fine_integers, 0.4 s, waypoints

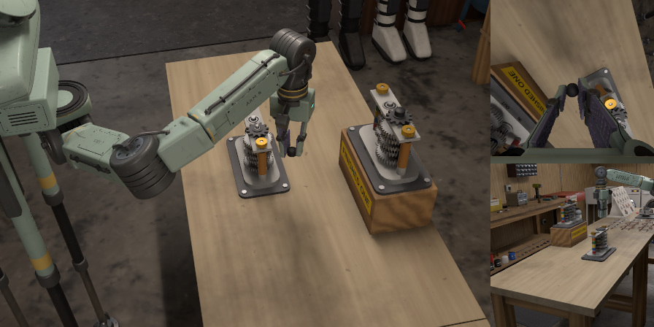R 714 -153 195, 1 0 -100, -86 51 -1, 20. Base. Camera 459 -1108 1054, 11 73 -68, 98 -19 -4
71450,-15267,19537,-15512,27276,-118,1977,0,0,0

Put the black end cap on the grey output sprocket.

68105,-5569,20919,-15526,27293,9,1036,15,-9,0
